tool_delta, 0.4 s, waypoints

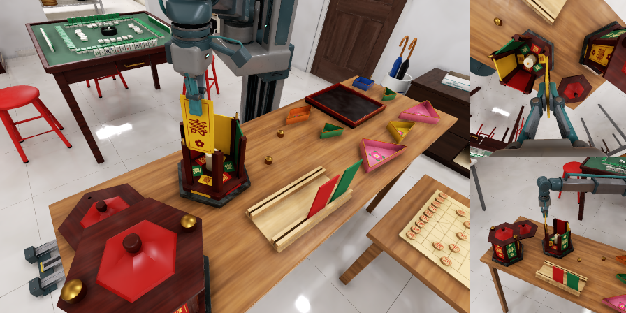R -66 271 431, 1 100 0, -30 0 -95, 3. Base. Camera 577, 3 69 72, 100 -5 0

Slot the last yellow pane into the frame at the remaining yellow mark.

R501501574500499500497 B500500500
